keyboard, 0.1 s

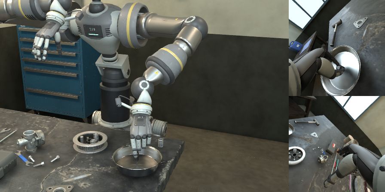R -316 223 1063, 0 100 0, -35 0 -94, 81, tips 13 -10 103, 18 89 104, 3 90 105, -11 90 102, -24 88 86. L -17 476 846, 0 100 0, 5 0 100, 5, tips 12 -27 104, 13 -53 105, 5 -38 52, -8 -35 47, -18 -35 43. Camera 521, 1 33 95, 100 -2 0

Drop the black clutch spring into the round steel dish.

L> f1 x5 thumb 0 5 1 index -1 -4 1
